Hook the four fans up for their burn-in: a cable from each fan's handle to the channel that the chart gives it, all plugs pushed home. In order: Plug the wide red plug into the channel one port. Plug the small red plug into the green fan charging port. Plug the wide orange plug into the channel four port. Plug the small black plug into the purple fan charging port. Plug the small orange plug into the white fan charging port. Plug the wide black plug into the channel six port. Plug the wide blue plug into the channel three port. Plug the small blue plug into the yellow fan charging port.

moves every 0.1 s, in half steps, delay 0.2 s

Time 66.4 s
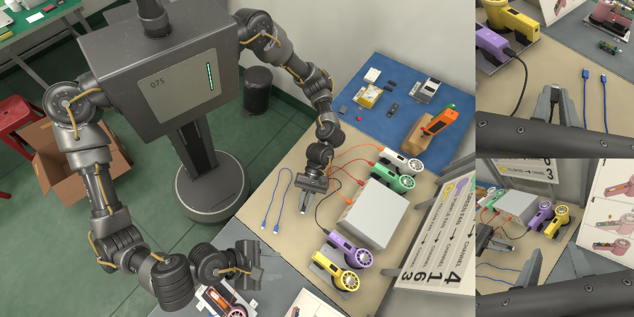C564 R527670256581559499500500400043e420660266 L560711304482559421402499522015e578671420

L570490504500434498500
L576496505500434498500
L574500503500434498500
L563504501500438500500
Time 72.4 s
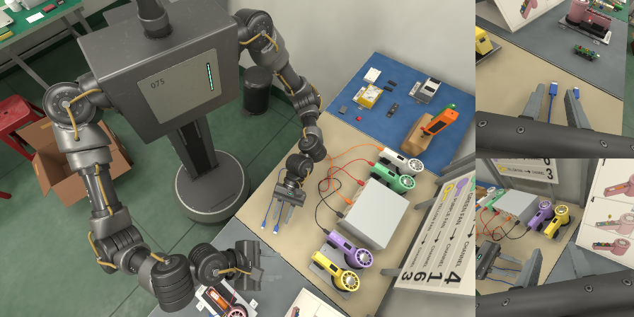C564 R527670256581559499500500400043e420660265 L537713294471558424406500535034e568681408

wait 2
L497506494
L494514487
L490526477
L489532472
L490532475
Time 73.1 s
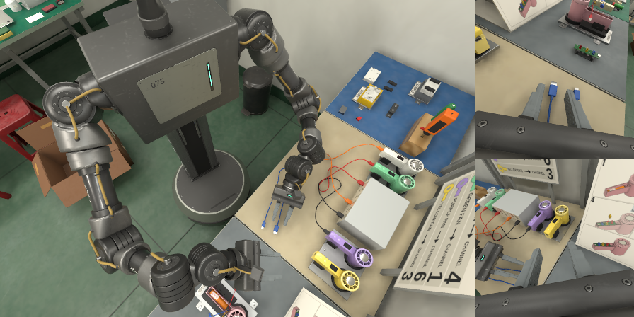C564 R527670256581559499500500400043e420660265 L536715292471558424406500535034e567682407

L493524485
L497516492
L497510496
L500508498
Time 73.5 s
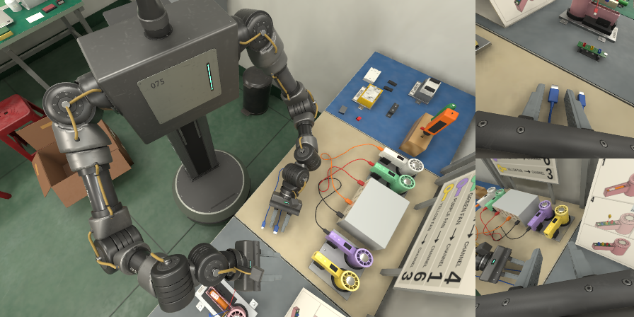C564 R527670256581559499500500400043e420660265 L534721288471558424406500535034e564684403

L500506500500500500466
hold
hold
hold
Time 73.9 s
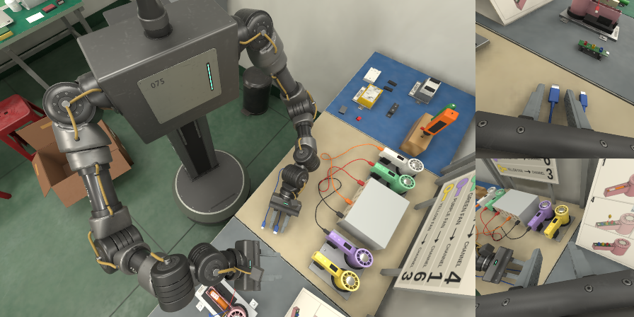C564 R527670256581559499500500400043e420660265 L534722287471558424406500535034e563685403

hold
hold
hold
hold
hold
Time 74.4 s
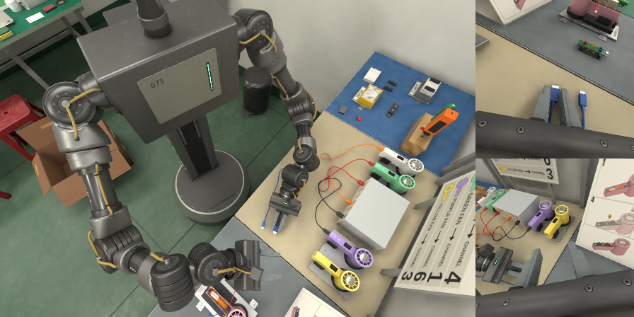C564 R527670256581559499500500400043e420660265 L534722288471558424406500535015e563685403

L504490499
L509474503502496500500
L526448508500482500500
L550432519500466500500e508498533
L578436537500452500500
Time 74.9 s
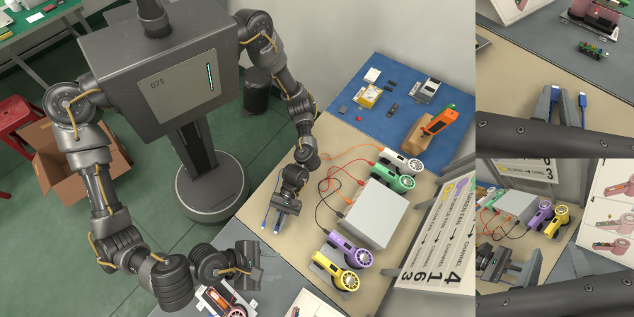C564 R527671256581559499500500400043e420660265 L534720288472558424406500534015e564684403

L601450551500446500500
L615472561500444498500
L619488564500446498500
L620498568500446500500
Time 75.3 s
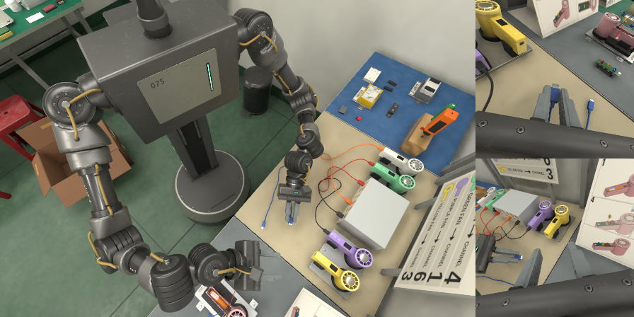C564 R527670256581559500500500400043e420660265 L549708294495559419400500506015e566683412

L622500570500446500500e483502566
L618498570500446498500e479504555
L621498572500444498500e482504546
L618502568500446498500e486504533
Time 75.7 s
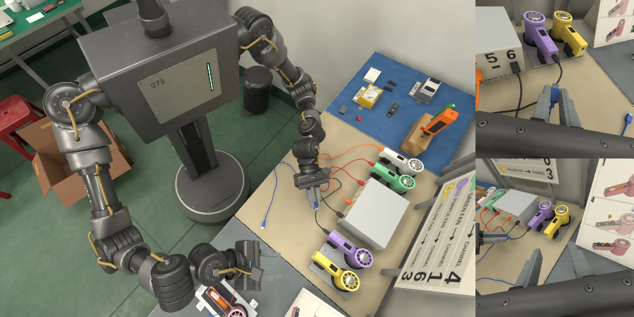C564 R527670256581559499500500400043e420660265 L572706308524559423405499469015e566682426

L616508560500448500500
L595520534500452500500
L568532506500460498500
L541530489502476498500
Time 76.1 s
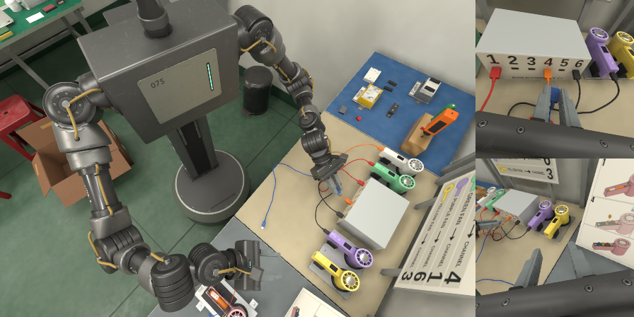C564 R527670256581559499500500400043e420660265 L596707322551558437422500437015e563682433

L526518485502488498500
hold
L504502497
hold
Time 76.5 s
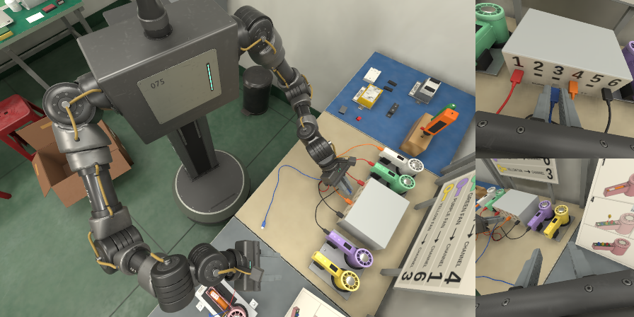C564 R527671255581559499500500400043e420660265 L606712321562558448435500424015e561685426

hold
L498500498
hold
hold
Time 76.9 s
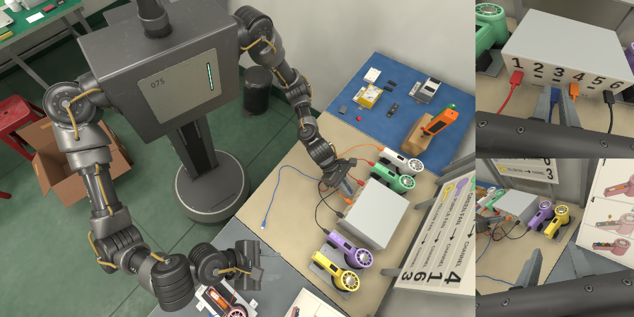C564 R527670256581559499500500400043e420660265 L606712321562558448436500423015e561685426

hold
hold
L504500497
L507500495
L511500492
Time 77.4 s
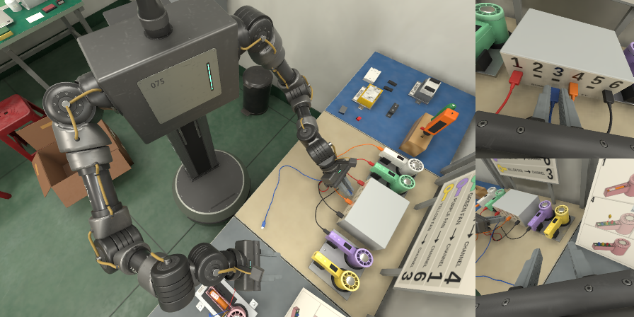C564 R527670256581559499500500400043e420660265 L606712321562558448436500423015e561685426

L511500492
L509498492
L509498494
L511500492
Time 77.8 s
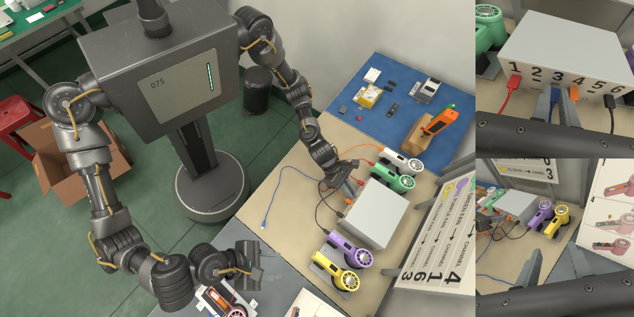C564 R527670256581559499500500400043e420660265 L608712319562558448436500423015e562685424

L514500489498500500500
L514500487
L518500487
L520500484
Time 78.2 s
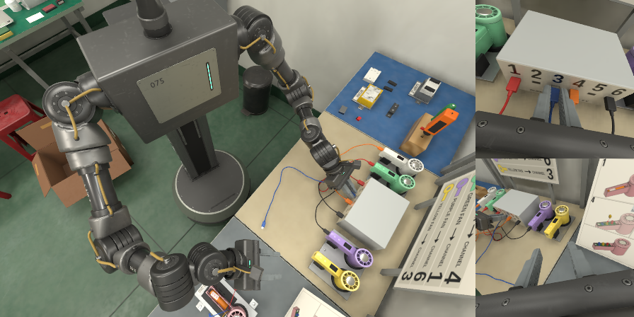C564 R527670256581559499500499400043e420660266 L609712319562559448436500423015e562685423

L500502500500500500500
hold
hold
hold
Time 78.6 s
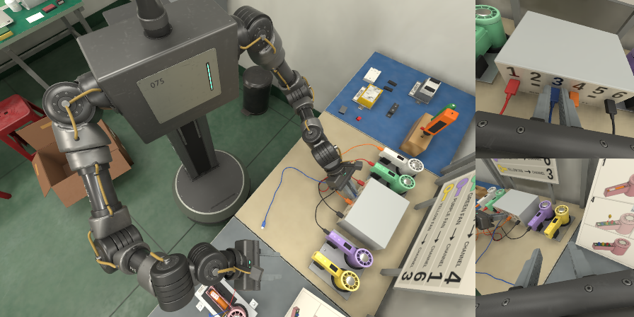C564 R527670256581559499500500400043e420660266 L610712318562559448436500423015e562685422

hold
R500500500 L496500503500500500500
L498500502
hold
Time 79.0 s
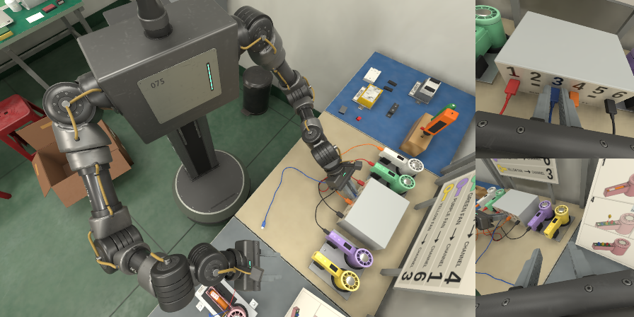C564 R527670256581559499500500400043e420660265 L610712318562559448436500423015e562685423

R500498502 L498498502500500500510
L498498502500500500508
hold
hold
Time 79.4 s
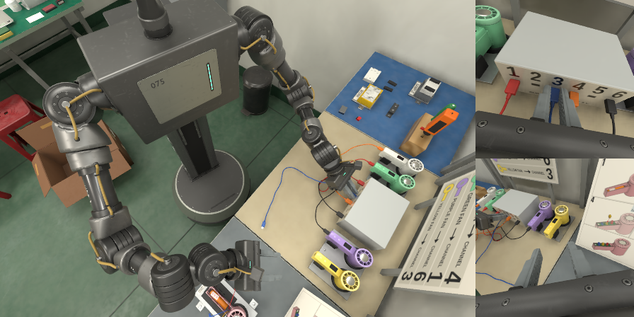C564 R528670256581559499500500400043e420660266 L610712318562559448436500423022e562685423

L498498500
R498500498 L492490503
L481478507500502500500
L457466508500510500500
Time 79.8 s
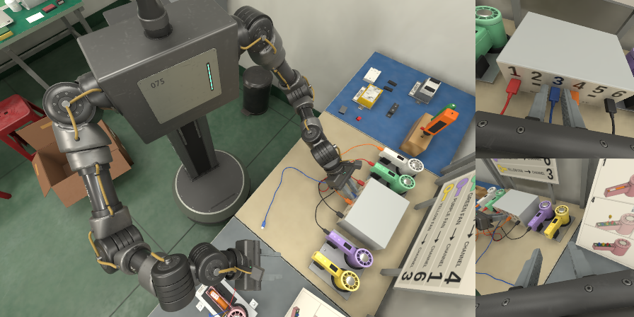C564 R528670256581559499500500400043e420660265 L609712319562559448436500423023e562685423

L431464498500522500500
L403474483500538498500
L385488468500548498503e491504518
L375496459498554500500e496500509
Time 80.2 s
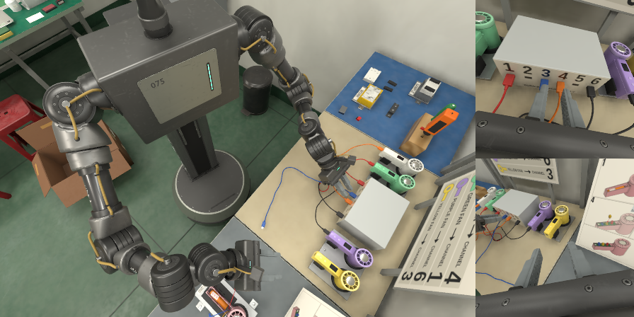C564 R527670256581559499500500400043e420660265 L599705319556559442428500430023e562684427

L371500458498556502500e506496497
L369504462500558502500e514492489
L372508464500556500500
L372512464500556500500
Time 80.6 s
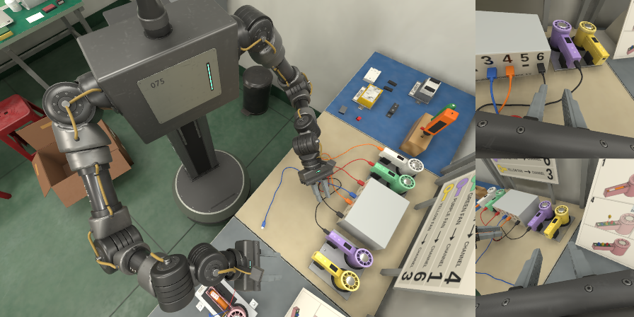C564 R527670256581559499500500400043e420660265 L574704311532558425408500461026e561684429

R500500500 L370518464500558502500
L372524466500558502503
L379528469500554502500
L390528473500550500500
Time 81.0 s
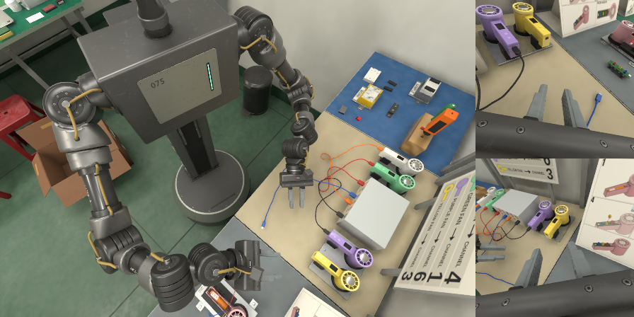C564 R527670256581559499500500400043e420660265 L549707304502558418400500498026e563684424

L407522478500542500500
L432516484500530500500
L460510491500518502500
L483504497
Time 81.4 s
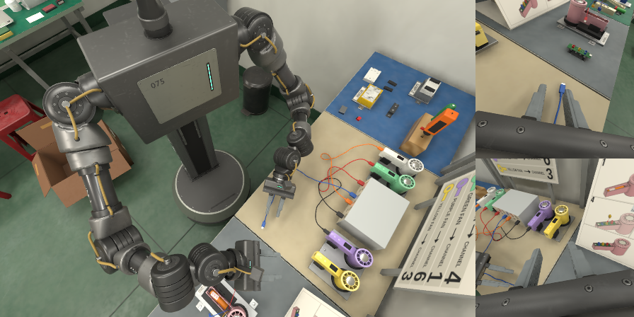C564 R527670256581559499500500400043e420660265 L528712299476558422404501529029e563685414

hold
hold
L500500500
hold
L497506496
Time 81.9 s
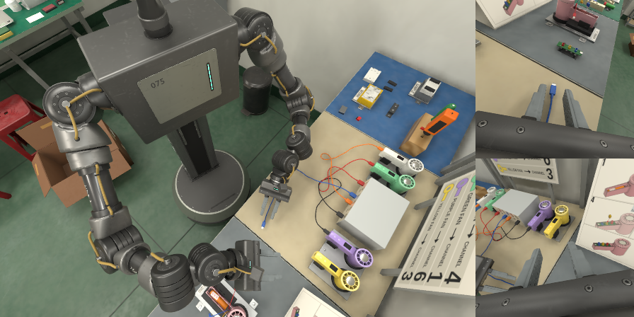C564 R527670256581559499500500400043e420660265 L525713298472558423406500535029e562685411

L494512489
L491522481
L489532474
L489534474
L493526481
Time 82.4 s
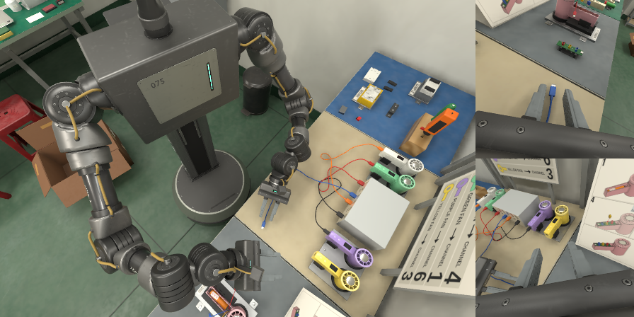C564 R527670256581559499500500400043e420660265 L524715296472558423406500535029e561686410

L496518491
L499512496
L500508498
L500506498500500498471
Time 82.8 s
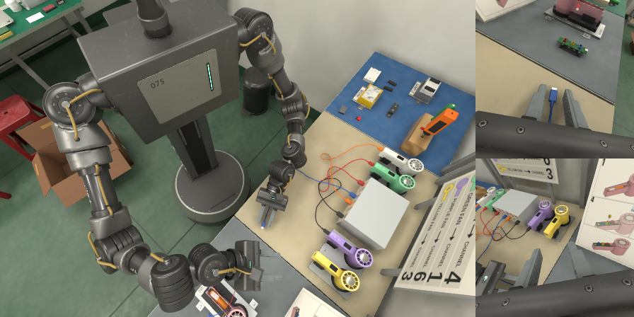C564 R527670256581559499500500400043e420660265 L522721292471558423406500535029e557688407

L500504500e492504503
L500504500500500500500e492504503
hold
hold
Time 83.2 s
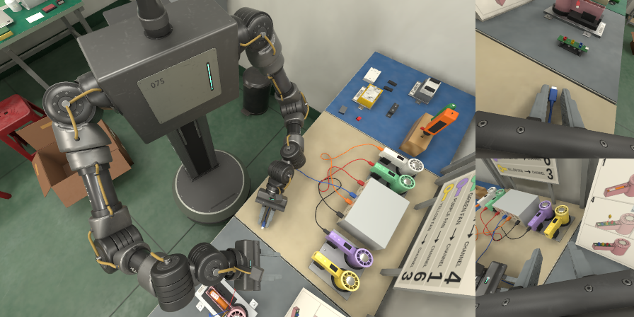C564 R527670256581559499500500400043e420660265 L522722292472557423406500535013e556689407

L502496500
L502484500
L509460492500486500500
L520442486500464500500
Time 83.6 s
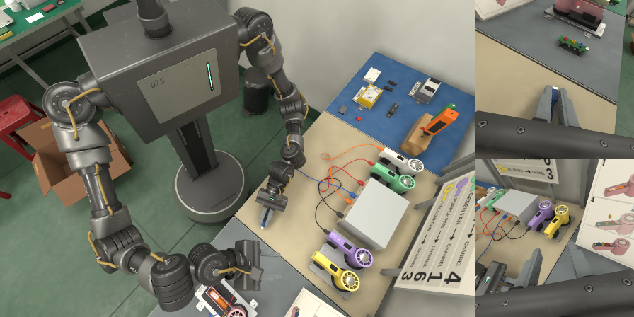C564 R527670256581559499500500400043e420660266 L522722292472557423406500535011e556689407

L533438478498448500500
L544446474498440500500
L555460466500438500500
L564476460500440500500
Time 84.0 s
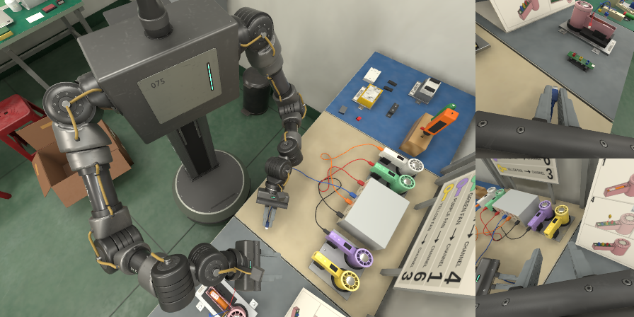C564 R527670256581559499500500400043e420660265 L526712289488557419401500515011e553691406

L570488459500442500500e488496435
L572494459500442498500e532468409
L574498460502442498500e556444382
L578504458502440500500e551428367
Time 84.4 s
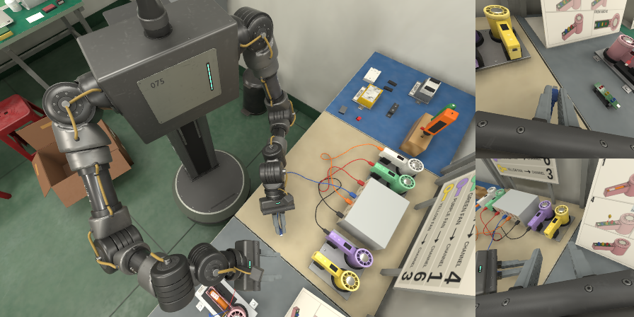C564 R527670256581559499500500400043e420660265 L538707282520557421403499475011e544694398

L578508458502440500500e537422365
L565512466500446498500e516430385
L548512475500456498500e499446415
L532510484500474500500e490474455
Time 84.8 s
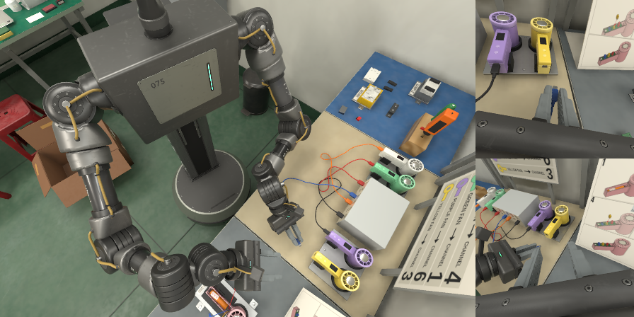C564 R527670256581559499500500400043e420660265 L552707273549558435421499439011e554682375

L520506488
L509504494500498500500
hold
hold
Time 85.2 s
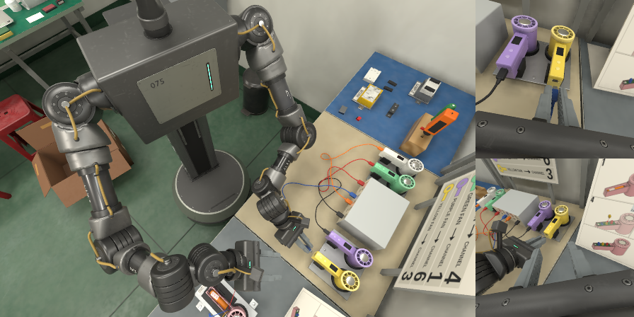C564 R527670256581559499500500400043e420660266 L560710269562558447435500424011e553675364

hold
L502500498
L506500497
L509500494
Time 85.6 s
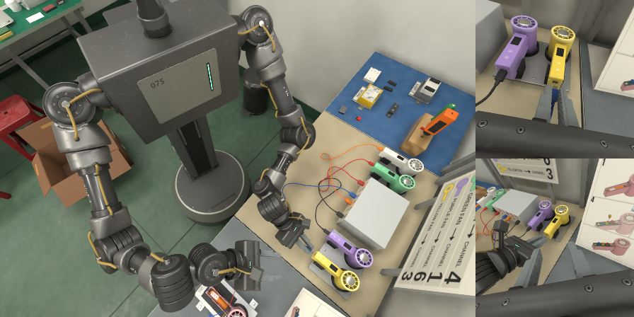C564 R527670256581559499500500400043e420660266 L560710269562557447435500424011e553675364

L509500494
L509500492
L509500492
L511500492
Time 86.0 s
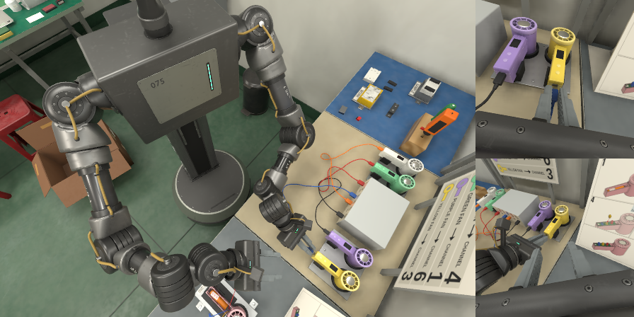C564 R527670256581559499500500400043e420660266 L562710268562557447435500424011e552676364

L511500492
L514500489
L518500487
L520500484
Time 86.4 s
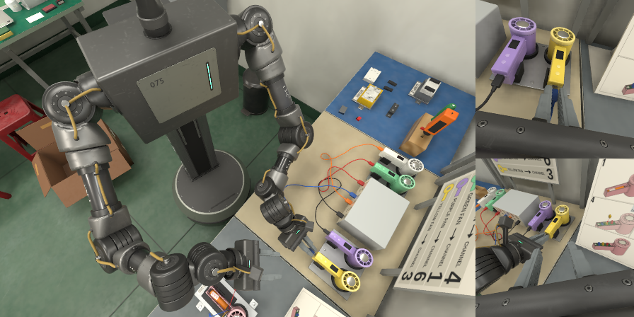C564 R527670256581559499500499400043e420660266 L562710267562558447435500424011e552676364

L521500482
L502502498500500500500
hold
L502504498
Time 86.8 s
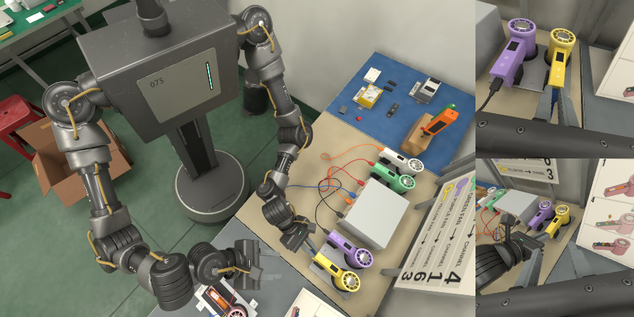C564 R527670256581559499500499400043e420660266 L563710266562558448435500424011e551677364

hold
hold
hold
L498500502500500498500
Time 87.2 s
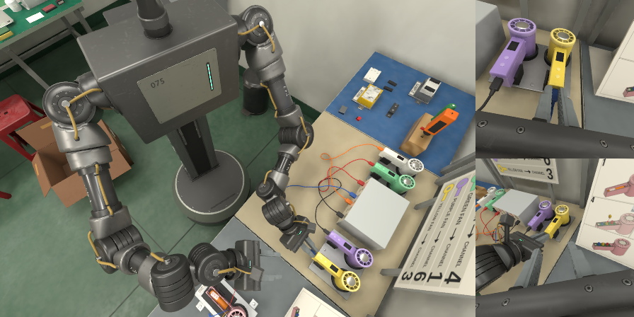C564 R527670256581559499500500400043e420660265 L563710266562558447435500424011e551676364

L495500505500500498510
L495500505500500500507
L494500503
hold
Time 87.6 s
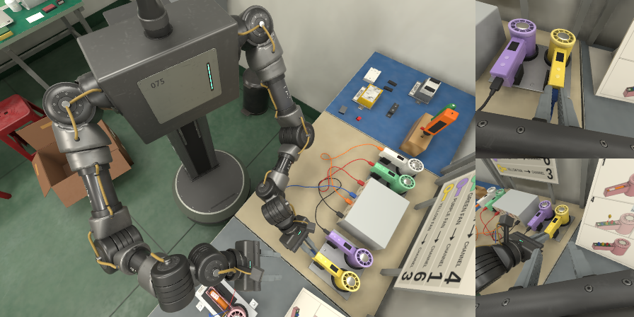C564 R527671255581559499500500400043e420660265 L563710266563557447436500424011e552676364

L498498500
L496492503
L491482508
L479466518500502500500
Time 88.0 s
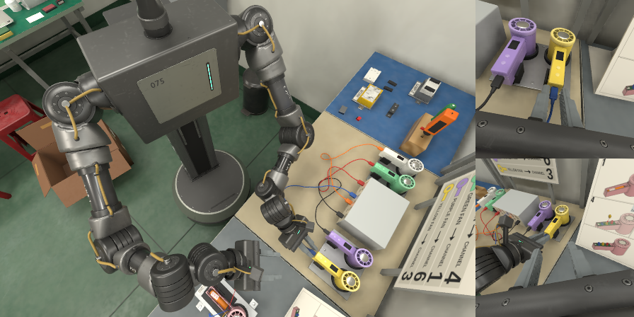C564 R527670256581559499500500400043e420660265 L562710267562558447435500424018e552676364

L468450526500506500517
L453440535500516502500
L443438543502526502524
L439448545505526503500
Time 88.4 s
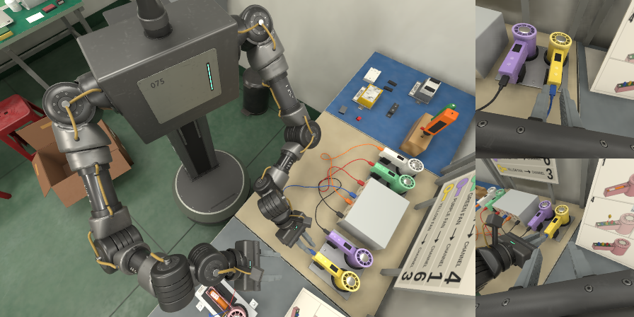C564 R527670256581559499500500400043e420660266 L559704270561558446434500425018e557671362

L447460542505520503507
L461474531502512502500
L475486521502506500500
L488494510
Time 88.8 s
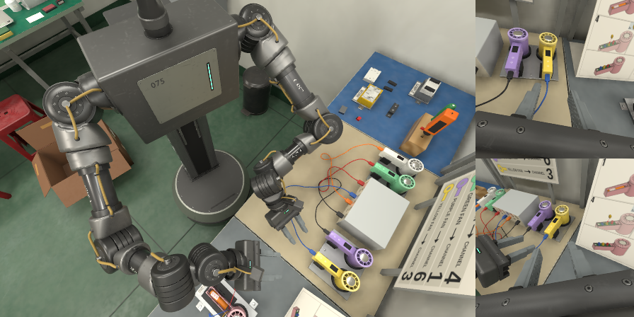C564 R527670256581559499500500400043e420660266 L547693278551559438423499437045e570656358

L495498505502502502500
hold
hold
hold
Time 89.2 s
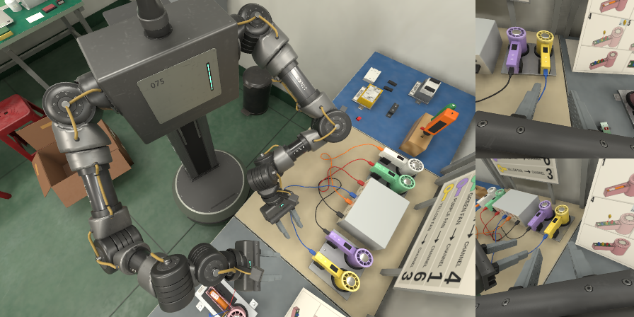C564 R527670256581559499500500400043e420660266 L544691281549560437421500439045e572650356

hold
hold
L498498498
hold
hold
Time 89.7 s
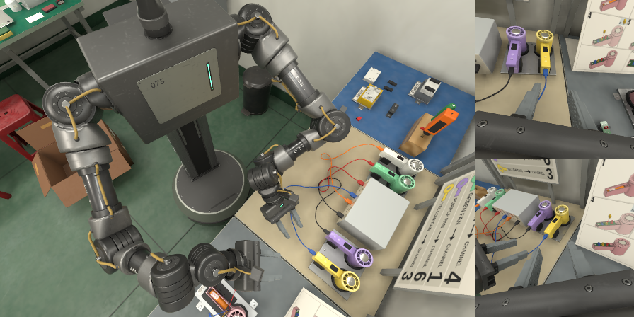C564 R527670256581559499500500400043e420660266 L544691281548560437421500439045e572651357

hold
hold
L500500500
hold
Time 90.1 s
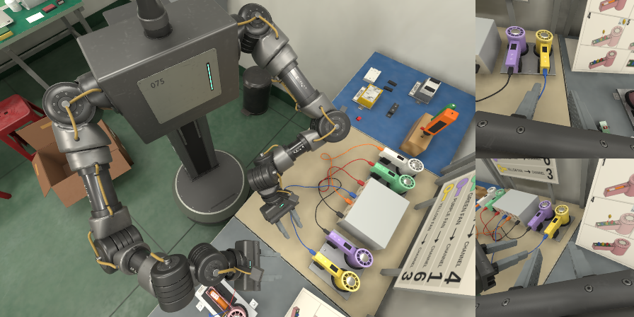C564 R527670256581559499500500400043e420660266 L544691281548560437421500439045e572651357

hold
hold
hold
hold
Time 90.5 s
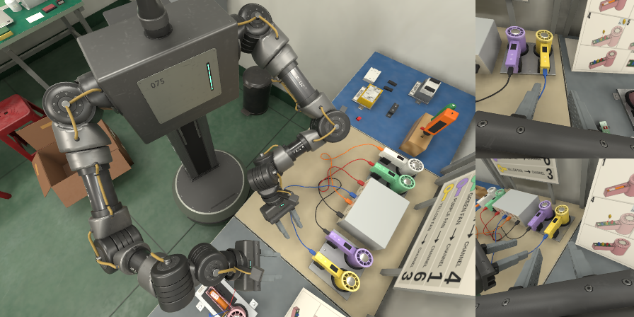C564 R527670256581559499500500400043e420660266 L544691281548560437421500439045e572651357

hold
hold
hold
hold
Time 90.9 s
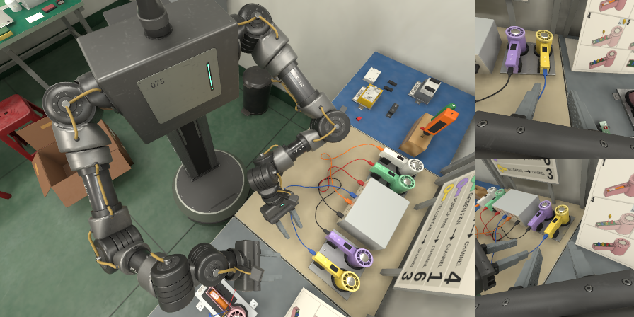C564 R527670256581559499500500400043e420660266 L544691281548560437421500439045e572651357

done
